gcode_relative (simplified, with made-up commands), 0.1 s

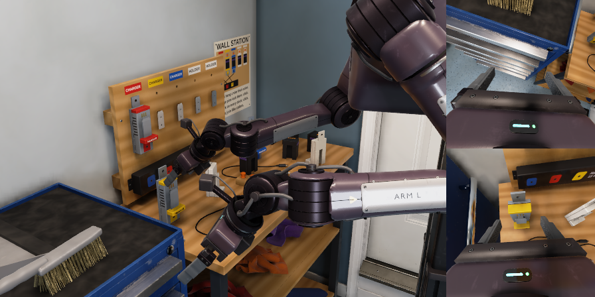R 601 -105 167, 64 -20 -74, -29 -96 0, 85. L 364 304 218, 65 -1 -76, 0 -100 1, 110. Base. Camera 68 941 719, 33 -87 -37, -94 -34 -3

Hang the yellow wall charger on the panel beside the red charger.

T1 G91 G1 X4.8 Y-1.1 Z-5.5
